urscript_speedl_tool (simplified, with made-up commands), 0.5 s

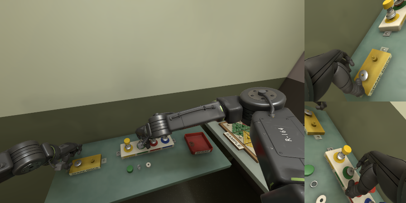R -43 470 351, 0 100 -1, -61 1 79, 24, tips 14 14 91, 13 64 91, 5 37 62, -8 34 55, -18 33 49. L -330 499 287, 0 100 0, -14 0 -99, 23, tips 13 -14 90, 14 -64 92, 5 -37 62, -8 -34 55, -18 -33 50. Base. Camera 1316, 0 56 83, 100 0 0

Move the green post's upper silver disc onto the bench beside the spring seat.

right: speedl(in_tool([-0.008, 0.034, 0.098, 0.00, -0.01, 0.00]), a=5)
right: rq_move(179)
right: set_thumb([0.000, 0.000, 0.000])
right: set_index([0.000, 0.000, 0.000])
right: set_middle([0.000, 0.000, 0.000])
right: set_ring([0.000, 0.000, 0.000])
right: set_little([0.000, 0.000, 0.000])
left: speedl(in_tool([0.000, 0.000, 0.000, 0.00, 0.00, 0.00]), a=5)
left: rq_move(180)
left: set_thumb([0.000, 0.000, 0.000])
left: set_index([0.000, 0.000, 0.000])
left: set_middle([0.000, 0.000, 0.000])
left: set_ring([0.000, 0.000, 0.000])
left: set_little([0.000, 0.000, 0.000])
set_base([0.000, 0.000, 0.000])
